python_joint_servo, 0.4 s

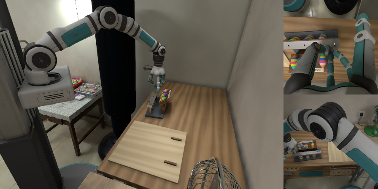R joints -9 58 67 0 56 17, 727 104 131, -1 -1 -100, 99 -13 -1, 11, tips 0 -14 146, 96 -31 142, 8 11 146, -7 9 146, -96 -32 142. Torso joints 744. Camera 169 -811 612, 38 80 -46, 90 -43 1
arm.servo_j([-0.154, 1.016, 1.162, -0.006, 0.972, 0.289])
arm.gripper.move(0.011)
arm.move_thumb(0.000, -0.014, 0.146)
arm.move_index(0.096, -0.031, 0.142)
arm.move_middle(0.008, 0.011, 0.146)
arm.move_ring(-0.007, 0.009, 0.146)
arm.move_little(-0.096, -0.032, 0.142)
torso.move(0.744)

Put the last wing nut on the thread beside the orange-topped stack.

arm.servo_j([-0.173, 1.043, 1.126, 0.000, 0.972, 0.278])
arm.gripper.move(0.000)
arm.move_thumb(0.000, -0.006, 0.142)
arm.move_index(0.096, -0.031, 0.143)
arm.move_middle(0.004, 0.003, 0.141)
arm.move_ring(-0.006, 0.006, 0.145)
arm.move_little(-0.096, -0.031, 0.142)
